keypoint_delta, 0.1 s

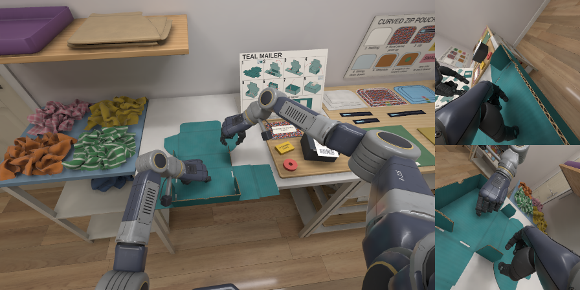R 54 570 515, 0 98 17, -100 1 -4, 17, tips 15 24 125, 15 70 125, 6 44 75, -10 41 66, -21 39 60. L -75 652 394, -3 96 29, -99 1 -15, 38, tips 13 -8 124, 14 -79 125, 7 -44 73, -10 -40 65, -21 -40 58. Base. Head -7 49. Camera 1489, 0 75 66, 100 0 0

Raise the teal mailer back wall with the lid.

R496518502505501499496501499t500500500i500500499m500500500r500500500l500500500 L496518502510501497502500494t502497501i500495500m500500499r500500499l500500500 B500500500 E501500
